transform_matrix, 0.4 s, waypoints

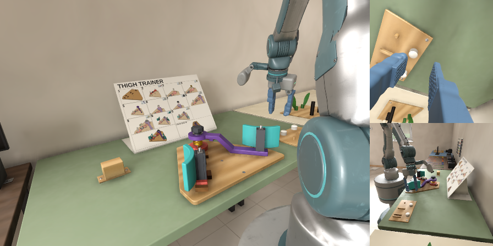R 514 -269 120, 26 -17 -95, 82 55 13, 41. Base. Camera -110 261 321, 93 -24 -29, -27 -96 -7
matrix: -0.506 0.823 0.259 0.514 0.815 0.554 -0.169 -0.269 -0.282 0.126 -0.951 0.120; gripper: 0.041
base: 0.000 0.000 0.000

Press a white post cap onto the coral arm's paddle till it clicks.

matrix: -0.495 0.843 0.212 0.518 0.837 0.528 -0.143 -0.323 -0.232 0.106 -0.967 0.060
